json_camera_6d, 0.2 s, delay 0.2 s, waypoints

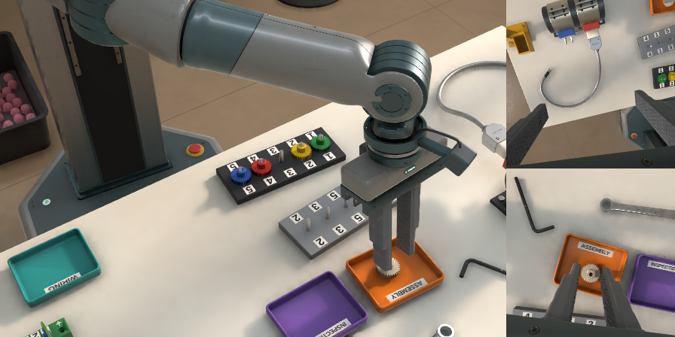R 183 107 881, 12 77 62, -81 44 -39, 30. L 336 -284 883, 2 68 73, -90 33 -28, 128. Camera 769, -3 -68 -73
{"right": {"position": [0.183, 0.107, 0.881], "rotation": [0.572, 0.455, -0.682, -0.810, 0.440, -0.386], "gripper": 0.030}, "left": {"position": [0.336, -0.284, 0.883], "rotation": [0.434, 0.653, -0.621, -0.901, 0.332, -0.280], "gripper": 0.128}}

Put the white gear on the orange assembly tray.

{"right": {"position": [0.161, 0.056, 0.840], "rotation": [0.572, 0.457, -0.681, -0.811, 0.440, -0.386], "gripper": 0.030}, "left": {"position": [0.336, -0.284, 0.883], "rotation": [0.434, 0.652, -0.622, -0.901, 0.333, -0.280], "gripper": 0.128}}
